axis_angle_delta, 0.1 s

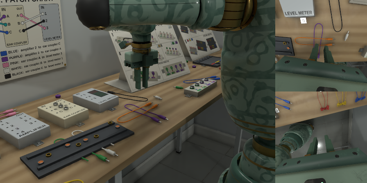R 308 -414 193, 1 1 -100, 26 -97 -1, 25. L 350 290 95, 0 0 -100, 0 -100 0, 20. Base. Camera -366 832 405, 76 -55 -35, -59 -81 0

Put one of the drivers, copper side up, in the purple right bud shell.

right position: 0.0 0.0 0.0; rotation: -0.96 0.28 -0.03 0.1
left position: -2.2 5.0 -0.1; rotation: 0.95 0.32 0.01 0.5
base: 0.0 0.0 0.0
